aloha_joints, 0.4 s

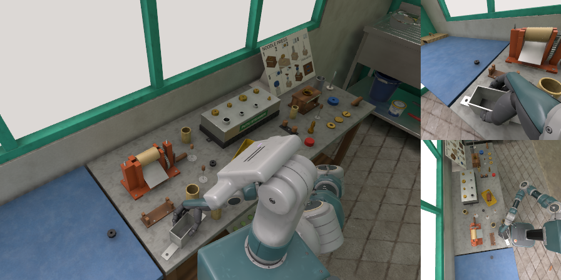R joints 44 53 -76 123 54 -32 57, 379 36 58, -30 59 -75, 89 45 -1, 50, tips 15 12 124, 21 77 125, 4 78 125, -13 77 122, -27 76 109. Torso joints 673. Base. Camera -123 232 1005, 62 -36 -69, -47 -88 3
[0.766, 0.918, -1.334, 2.145, 0.934, -0.552, 0.998, 0.52, 0.015, 0.012, 0.124, 0.021, 0.077, 0.125, 0.004, 0.078, 0.125, -0.013, 0.077, 0.122, -0.027, 0.076, 0.109, 0.673, 0.000, 0.000, 0.000]

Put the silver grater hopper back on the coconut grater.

[0.792, 0.928, -1.317, 2.177, 0.956, -0.584, 1.013, 0.35, 0.017, 0.043, 0.118, 0.020, 0.059, 0.122, 0.004, 0.068, 0.124, -0.013, 0.072, 0.121, -0.027, 0.075, 0.109, 0.673, 0.000, 0.000, 0.000]
